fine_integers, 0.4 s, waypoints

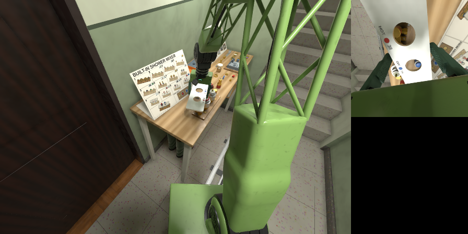R 642 79 137, 1 0 -100, 24 97 0, 95. Camera 18 197 641, 66 2 -76, 3 -100 0
64174,7945,13674,3855,31115,-56,9542

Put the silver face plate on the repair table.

55253,13577,7771,-5118,31004,9,8574
